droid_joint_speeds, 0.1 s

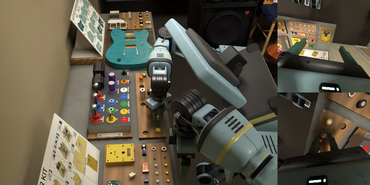R joints 126 42 -96 131 -89 86 -41, 377 -150 62, 0 0 -100, 77 64 0, 30. L joints 33 129 38 118 143 -98 46, 315 296 360, 0 0 -100, 0 100 0, 110. Torso joints 341. Base. Camera 404 811 1081, 5 -74 -67, -100 -5 -2

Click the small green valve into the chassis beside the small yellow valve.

[-0.21, -0.03, -0.14, -0.04, -0.30, -0.11, 0.02, 0.72, 0.00, 0.00, 0.00, 0.00, 0.00, 0.00, 0.00, 0.00, 0.000, 0.000, 0.000, 0.00]
